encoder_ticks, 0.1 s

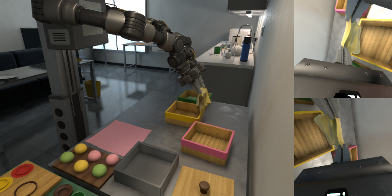R joints 80 -2 -111 54 -46 -26 63, 729 -30 207, 60 2 -80, 79 -16 59, 3. L joints 75 12 -97 55 -35 -10 21, 746 60 208, 50 -36 -78, -80 16 -58, 2. Torso joints 899. Base. Camera 711 -993 548, -25 89 -38, 96 26 -1
2963,2026,790,2659,1520,1750,2760,3,2898,2185,950,2677,1652,1934,2287,2,899,0,0,2048

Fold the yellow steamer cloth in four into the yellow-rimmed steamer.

2943,2004,760,2573,1595,1751,2703,0,2878,2142,941,2570,1728,1969,2230,0,899,0,0,2048
